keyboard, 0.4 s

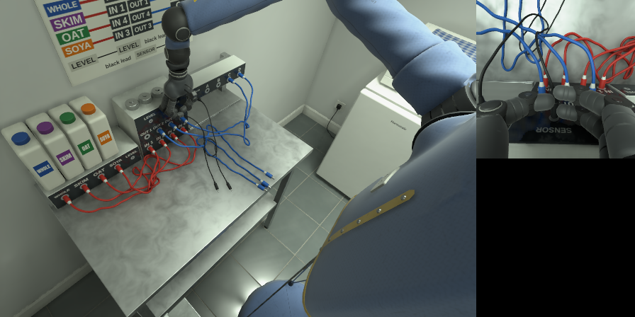R -153 731 802, -4 100 3, -71 -1 -70, 0, tips 0 -13 159, 15 6 158, -15 12 160. Base. Camera 898, 8 77 63, 100 -10 0

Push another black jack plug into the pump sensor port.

> a5 w4 thumb 0 2 -2 index 0 -3 -1 middle 0 -2 -1
